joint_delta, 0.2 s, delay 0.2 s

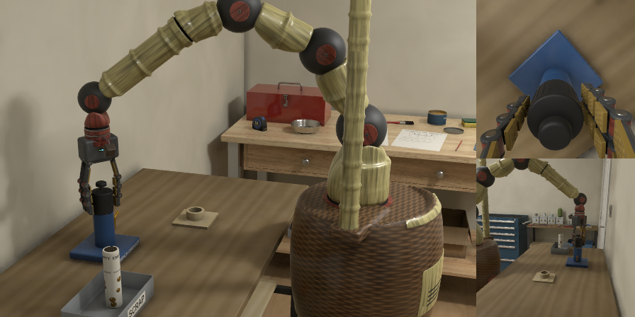R joints -35 29 24 74 -1 53 58, 581 390 993, 0 -1 -100, 37 93 -1, 66. Torso joints 257. Camera -572 1493 1628, 52 -79 -31, -83 -55 0

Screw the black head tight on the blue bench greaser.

R501499501500505499001500
